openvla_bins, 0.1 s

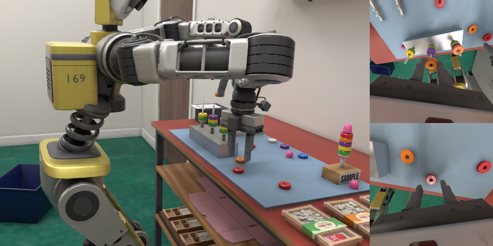R 152 88 988, -4 97 24, 73 19 -66, 44. L 120 -104 1177, -26 93 25, -6 24 -97, 29. Base. Camera 386, 4 -97 -25

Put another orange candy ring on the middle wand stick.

128 136 130 128 130 128 102 123 130 129 128 128 128 56 128 128 128
